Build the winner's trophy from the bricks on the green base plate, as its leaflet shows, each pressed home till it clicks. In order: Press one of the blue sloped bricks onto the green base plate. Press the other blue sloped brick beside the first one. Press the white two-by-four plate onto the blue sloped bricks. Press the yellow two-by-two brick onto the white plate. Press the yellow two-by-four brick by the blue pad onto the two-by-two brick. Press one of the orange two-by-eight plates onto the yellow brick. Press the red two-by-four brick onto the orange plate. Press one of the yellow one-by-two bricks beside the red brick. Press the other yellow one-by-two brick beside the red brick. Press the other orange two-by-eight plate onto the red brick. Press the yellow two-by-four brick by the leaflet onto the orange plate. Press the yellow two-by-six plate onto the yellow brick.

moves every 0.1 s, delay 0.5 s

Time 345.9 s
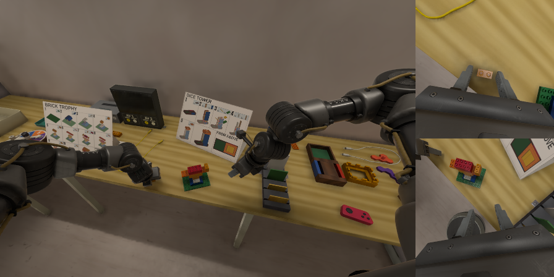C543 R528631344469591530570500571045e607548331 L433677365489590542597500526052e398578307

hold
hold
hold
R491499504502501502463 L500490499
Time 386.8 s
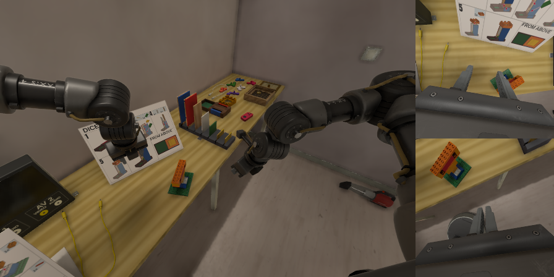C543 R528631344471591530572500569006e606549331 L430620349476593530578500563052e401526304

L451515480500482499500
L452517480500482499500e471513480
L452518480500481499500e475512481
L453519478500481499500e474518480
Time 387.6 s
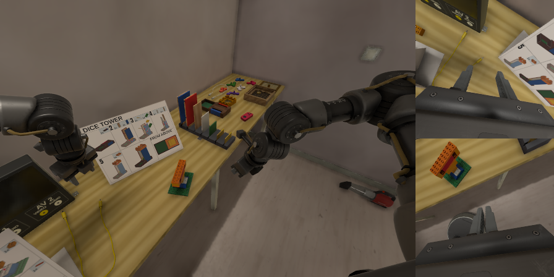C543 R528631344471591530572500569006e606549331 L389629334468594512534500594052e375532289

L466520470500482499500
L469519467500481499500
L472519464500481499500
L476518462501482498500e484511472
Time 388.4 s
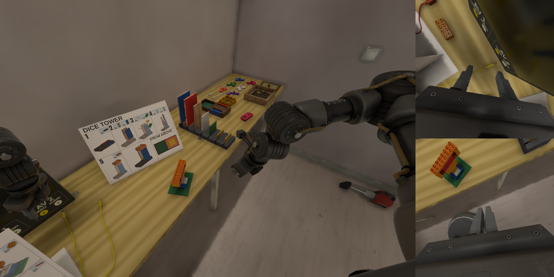C543 R528631344471591530572500569006e606549331 L354646312470595494479500598052e356546270

L488519453501482498500
Re500500500 L491519458501484498500e492516462
L494519465501487499500
L497518480501493500500
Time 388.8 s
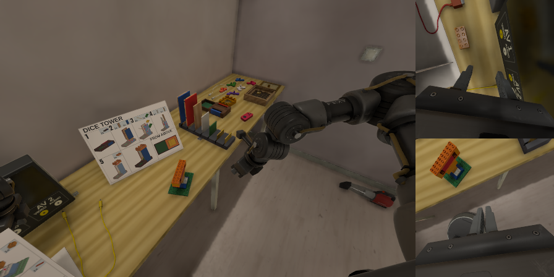C543 R528632344471591530572500569006e606549331 L345653295476596487453500588052e349553256

L500516493500497500500
L501509500
hold
L500500500
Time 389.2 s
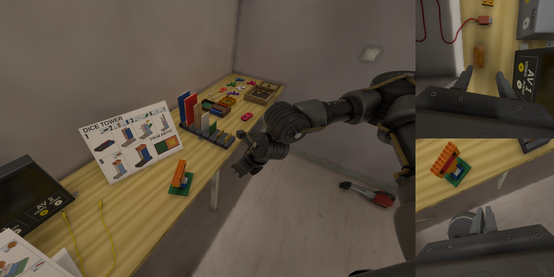C542 R528631344471591530572500569006e606549331 L340661276482597483432500573052e344559240

hold
hold
hold
hold
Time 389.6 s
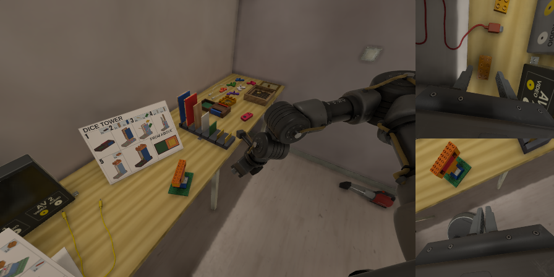C543 R528631344471591530572500569006e606549331 L339667271483597482427500568052e344562237

L500504498500497500500
L499510496500494500500e501508500
L499515496500495500500e501513501
L498518497e501511503
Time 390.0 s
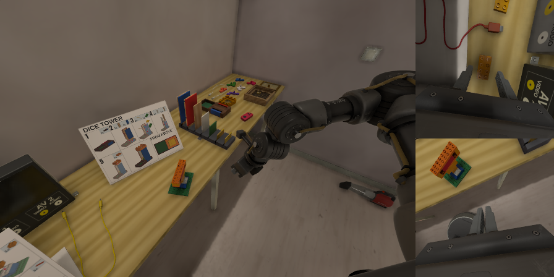C542 R528631344471591530572500569006e606549331 L339667271483597482427500568052e344562237

L499516498e501508504
L499511499e501505504
L500506499e501503503
L500503499
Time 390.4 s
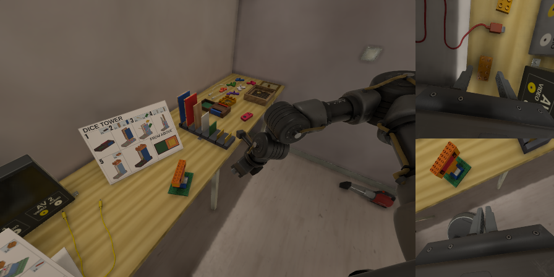C543 R528632344471591530572500569006e606549331 L339670270484597482424500565052e344563237

hold
hold
L500500501500500500460
L500500500500500500460
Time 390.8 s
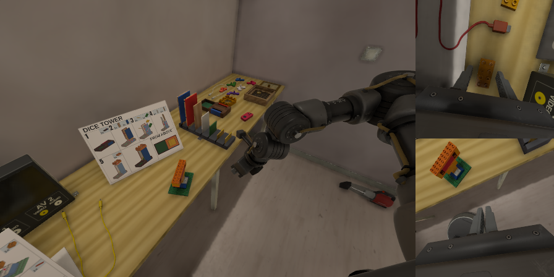C543 R528631344471591530572500569006e606549331 L338676269484597481423500564052e344567239

L501500500500500500460
L500500500500500500460
L500500500500500500469
hold
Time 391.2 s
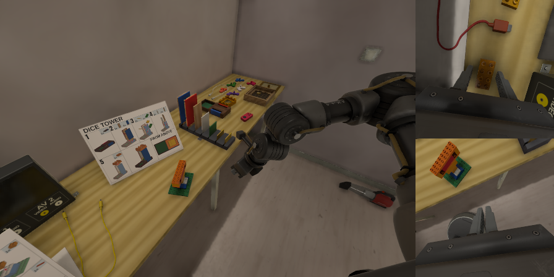C543 R528632344471591530572500569006e606550331 L338677269484597481423500564052e344568239

hold
hold
hold
hold
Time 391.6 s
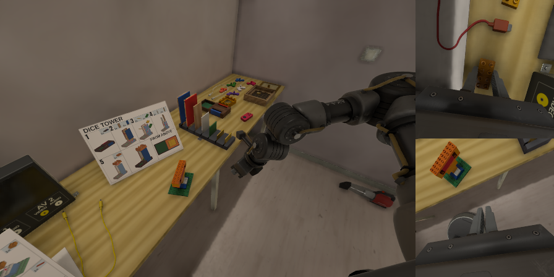C543 R528632344471591530572500569006e606550331 L338677269484597481423500564030e344568239

L500489500
L500478501
L499466507501505499500
L498459513502510499500
L498457521502514499500
L498458525502517500500
L500460528502519499500
L503461528503519499500
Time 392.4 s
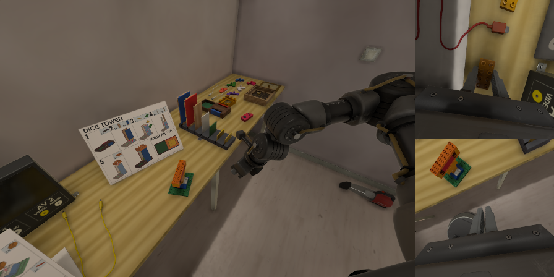C543 R528632344471591530572500569006e606549331 L338673269484597482423500564030e344566237

L507464528503519499500
L510466528503519499500e502484508
L513468527502519498500e503478512
L517469527502519498500e503477511
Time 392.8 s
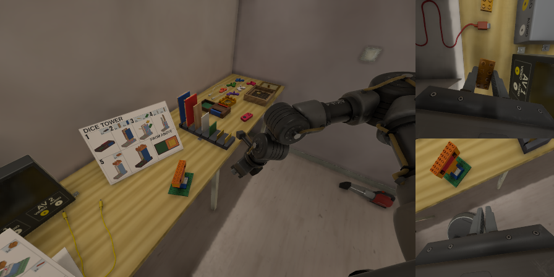C542 R528632344471591530572500569006e606550332 L338658276483598487434499575030e343561233

L522472526502519499500e504483514
L527474526502519499500e505482516
L532476526502519498500e506479517
L535478525502519498500e507480518
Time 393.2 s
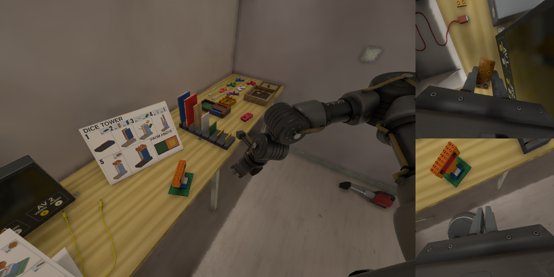C542 R528632344471591530572500569006e606549331 L340640289482598497460496592030e343556235

L539481524502519499500e509479520
L543483525502519499500e511478523
L546484524502520498500e513479525
L548486524502520498500
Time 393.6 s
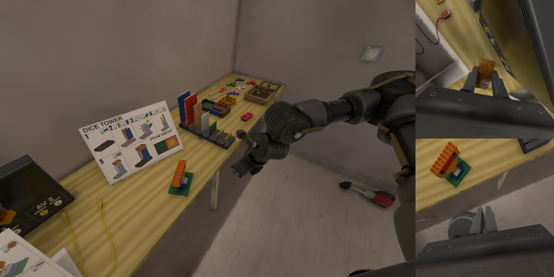C543 R528631344471591530572500569006e606549331 L349627300484599505487493599030e345546241

L550490524502519498500
L551492524502519499500
L552494524502519499500e520488533
L551497524502519499500e521489532
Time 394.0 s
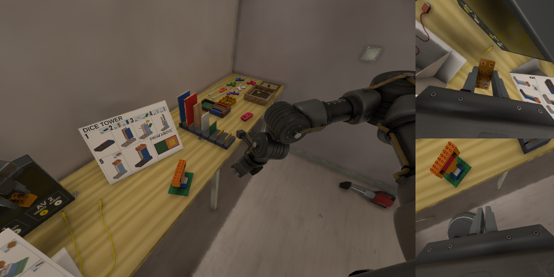C543 R528631344471591530572500569006e606549331 L365619311488599511515490598030e349537250

L551500524502519498500e523494533
L550502523503519498500
L548504523503519499500
L548507523503519499500
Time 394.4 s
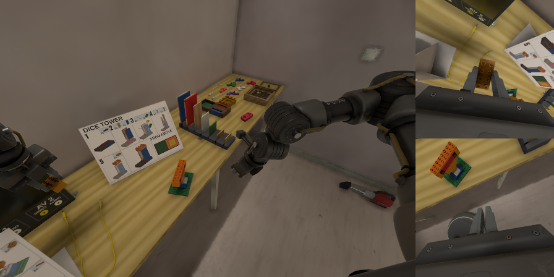C542 R528631344471591530572500569006e606549331 L386614321494598517542487590030e356531262

L546510523502519499500
L546512523503519499500
L544514522503519499500
L543516522503519499500
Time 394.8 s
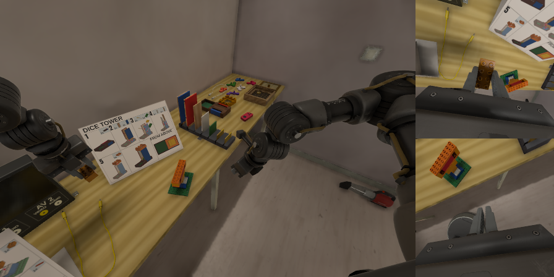C543 R528631344471591530572500569006e606549331 L407614331501598520565484574030e365528276

L542518521503519499500
L540519521504518499500
L539520521504519499500
L539522521504519499500e527517520
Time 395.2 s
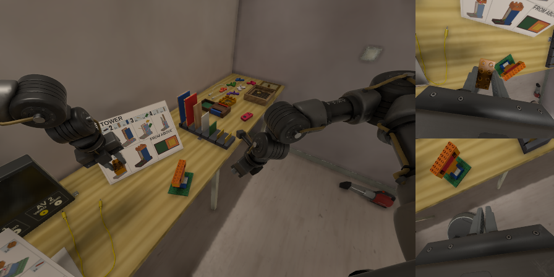C543 R528631344471591530572500569006e606549331 L427618341507597522583481553030e376530290

L538523520503519498500e529516519
L536524519503518498500
L533525517503516499500
L526526513503513499500
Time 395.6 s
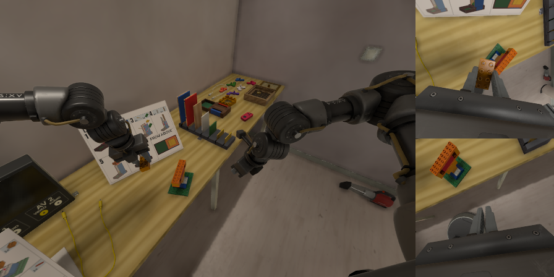C543 R528631344471591530572500569006e606549331 L445625350515596523594479528030e388537301

L514522508502508499500
L505517503
L500509500
hold
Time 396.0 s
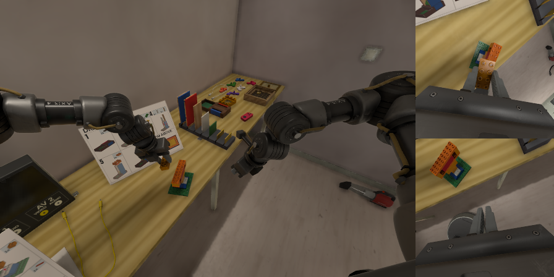C543 R528632344471591530572500569006e606549331 L461635358523595522597476499030e400544309

hold
hold
hold
L499500500
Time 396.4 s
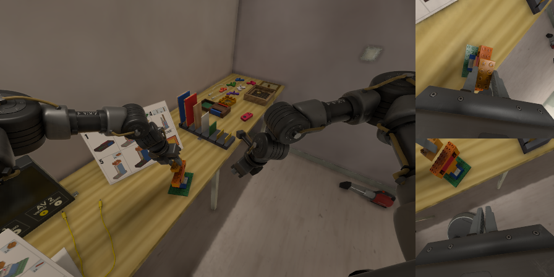C543 R528632344471591530572500569006e606549331 L468644362527594521596476486030e406552312

hold
hold
hold
L501504499
L501508498
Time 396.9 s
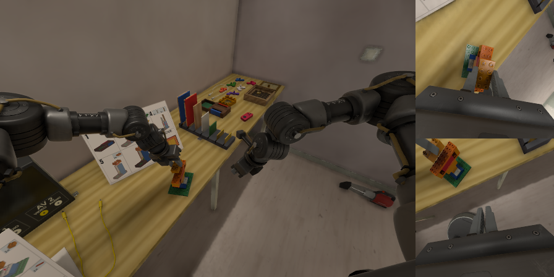C543 R528632344471591530572500569006e606549331 L469646362527594521596476487030e407552313

L501508499500501500500
L501506500
L502506500
L503506500
L502503501
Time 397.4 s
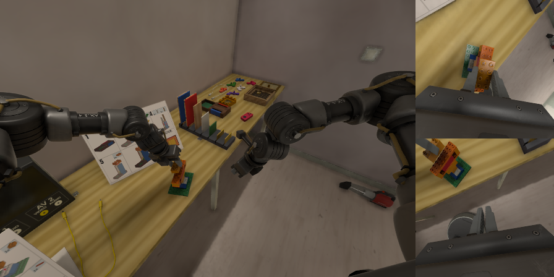C543 R528632344471591530572500569006e606549331 L469646362527594521596476487030e407553313

hold
L500502499
L500502497
L501502498
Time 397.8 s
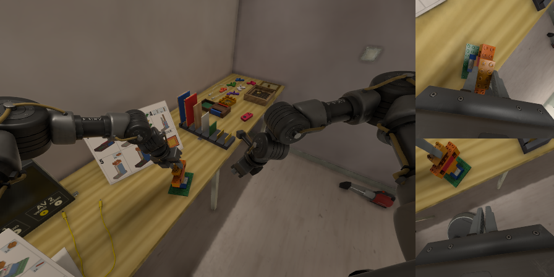C543 R528632344471591530572500569006e606549331 L469650362527594521596475486030e407555313

L501501501499500501500
L501502501500500505500
L502502500501500509500
L502503499502500513500
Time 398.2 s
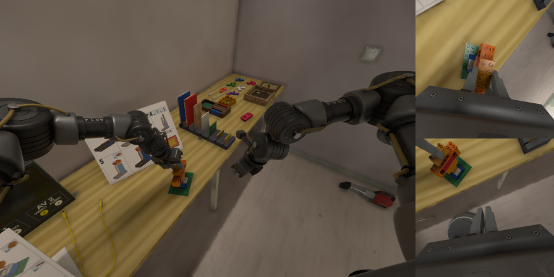C542 R528632344471591530572500569006e606549331 L470650362527594521596476486030e408556313

L502503499502500515500
L501505499501500512500
L500507499500500508500
L499510499
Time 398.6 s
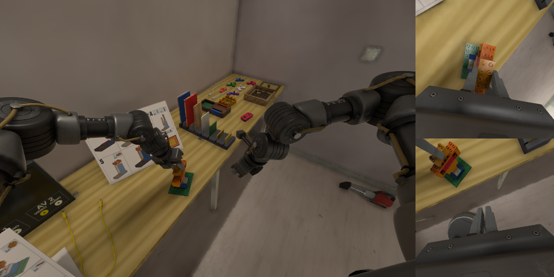C542 R528632344471591530572500569006e606549331 L470650362526594521596477486030e410555314

L498514498499500501500
L498517498498500501500
L498518498497500501500
L497519498
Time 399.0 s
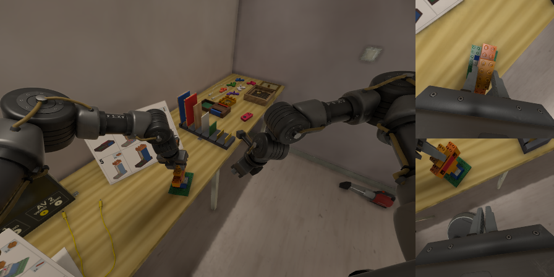C542 R528632344471591530572500569006e606549331 L470651362506597524599497486030e421552317

hold
hold
hold
hold
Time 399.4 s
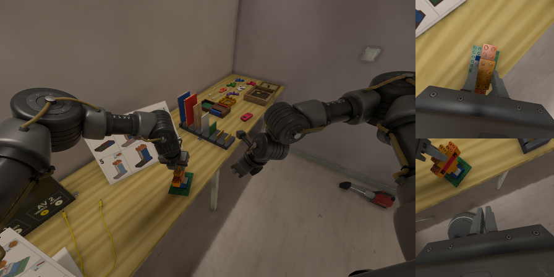C542 R528632344471591530572500569006e606549332 L470652363503597524599500486030e424553318

L499511499498500500500
L500504499499500500515e502497500
L500502500
hold
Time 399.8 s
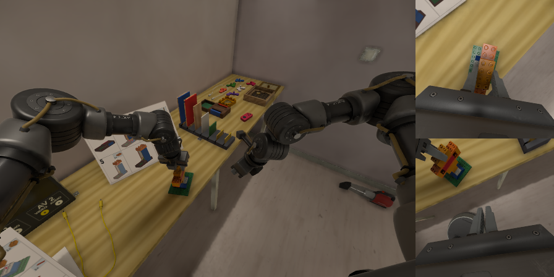C542 R528632344471591530572500569006e605549333 L470652363503597524599500486030e423553318

L501499499500500500500
hold
hold
hold
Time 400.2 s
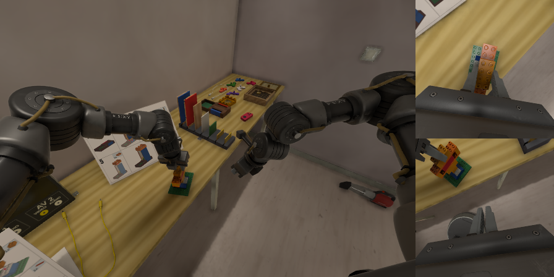C543 R528631344471591530572500569006e606549331 L470651362503597524599500485037e424552317

hold
hold
L500489500
L498478499
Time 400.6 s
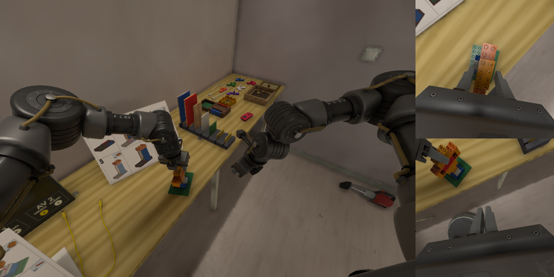C542 R528631344471591530572500569006e606549331 L471652362503597524599500486045e424552317

L488469495500496500500
L476467490499491500500
L464467486498486500500
L455471482497483500500
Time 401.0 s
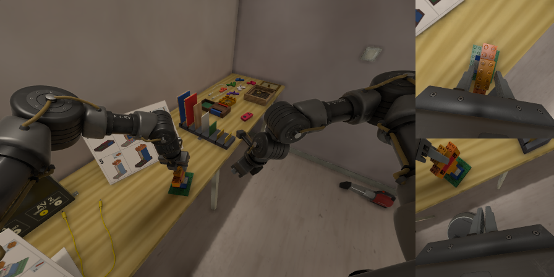C543 R528631344471591530572500569006e606549331 L471652361503597524599500486045e424552317

L451475480498481500500
L449477480498480500507e461481481
L448480480497480500500e462482479
L448483480497480500500e462486477
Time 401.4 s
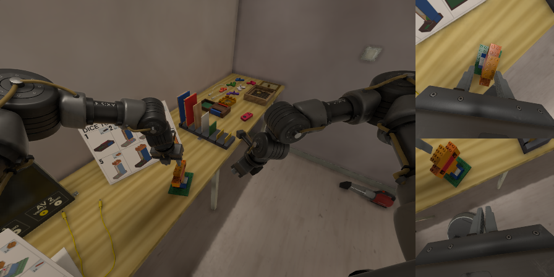C543 R528631344471591530572501569006e606549331 L464639359501597524600500494045e418543315

L446486480498480500500e461490475
L446488480498481499500e463493474
L445492480498481499500
L445495480499481500500
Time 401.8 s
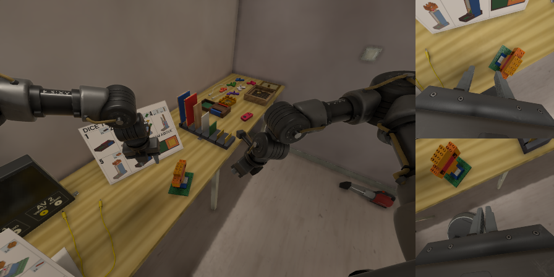C543 R528631344471591530572500569006e606549331 L444628351496598520598500521049e402535308

L445498479499480500500
L446500480499481500500
L446503479499481500500e471505470
L447506477500481500500e472505468
